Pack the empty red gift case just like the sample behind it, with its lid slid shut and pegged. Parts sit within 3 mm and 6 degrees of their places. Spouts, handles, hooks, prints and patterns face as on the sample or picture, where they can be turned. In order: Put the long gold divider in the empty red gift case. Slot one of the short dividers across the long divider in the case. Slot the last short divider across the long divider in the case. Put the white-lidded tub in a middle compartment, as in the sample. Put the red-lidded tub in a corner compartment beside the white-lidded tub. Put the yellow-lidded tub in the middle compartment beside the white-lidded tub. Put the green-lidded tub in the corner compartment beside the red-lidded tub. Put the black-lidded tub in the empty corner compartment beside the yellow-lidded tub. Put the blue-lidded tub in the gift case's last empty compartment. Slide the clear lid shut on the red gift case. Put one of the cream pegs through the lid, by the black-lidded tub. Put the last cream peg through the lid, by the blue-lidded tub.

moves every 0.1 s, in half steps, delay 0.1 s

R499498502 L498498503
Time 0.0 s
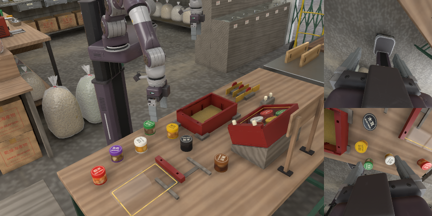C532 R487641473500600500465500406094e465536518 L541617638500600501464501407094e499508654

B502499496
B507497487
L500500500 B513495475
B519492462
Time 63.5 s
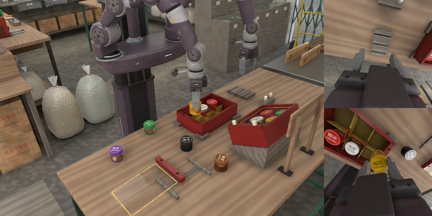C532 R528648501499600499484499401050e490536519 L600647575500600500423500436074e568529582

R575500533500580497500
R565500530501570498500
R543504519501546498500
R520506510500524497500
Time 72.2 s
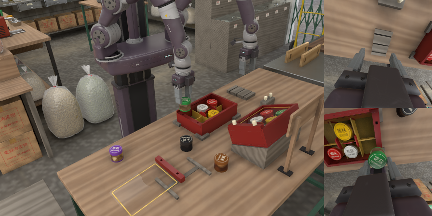C532 R517648510499600499430499428051e486531523 L600647575500600500423500436074e568529582

R625500532500440497500
R624500531500442497500
R612500530500448497500
R593502526501456498500
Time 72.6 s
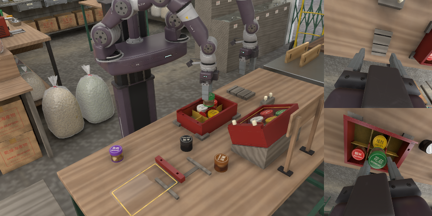C532 R544648517499600500467499406051e497541529 L600647575500600500423500436074e567529582

R560506517501470498500
R530508510501484496500
R512506504
R503504502500498500500
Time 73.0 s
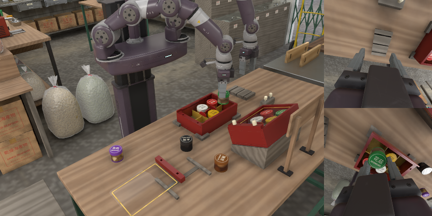C532 R558649521500600500490500401051e504551531 L600647575500600500423500436074e567529582

R500500500500498500500
hold
hold
hold
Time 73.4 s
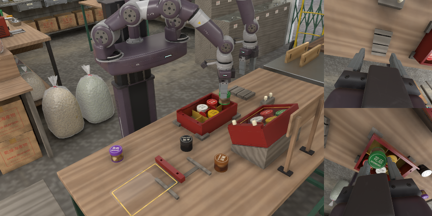C532 R559650521500600500491500400051e504552531 L600647575500600500423500436074e567529582

hold
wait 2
R496510502
R496522502
R496536502
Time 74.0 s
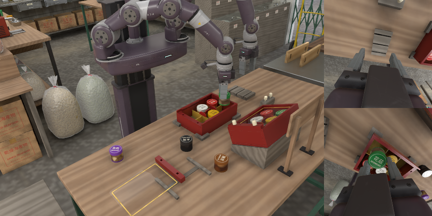C532 R559652521500600500491500400051e504552531 L600647575500600500423500436074e567529582

R499546502
R499550502
R497548500
R497538500
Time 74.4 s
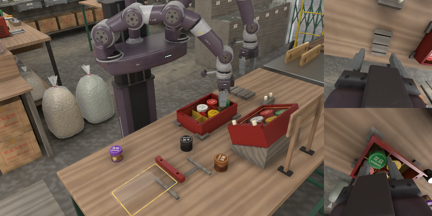C532 R559662521500600500491500400051e506560531 L600647575500600500423500436074e567529582

R497526500
R497518500
R497514500
hold
